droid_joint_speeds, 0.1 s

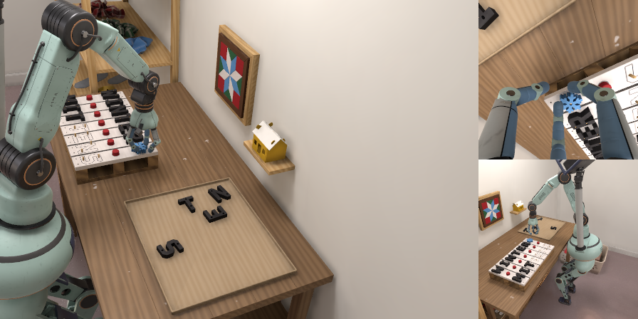R joints -26 13 119 -5 41 -92, 349 178 135, -1 1 -100, -52 86 1, 34, tips 0 -25 146, 22 13 146, -22 13 146. Torso joints 246. Base. Camera -56 -1130 1077, 42 70 -58, 89 -45 9

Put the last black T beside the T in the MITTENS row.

[0.73, 0.13, -0.04, 0.28, -0.15, -1.77, 0.76, 0.000, 0.000, 0.000, 0.000, 0.000, 0.000, 0.000, 0.000, 0.000, 0.000, 0.000, 0.000, 0.00]
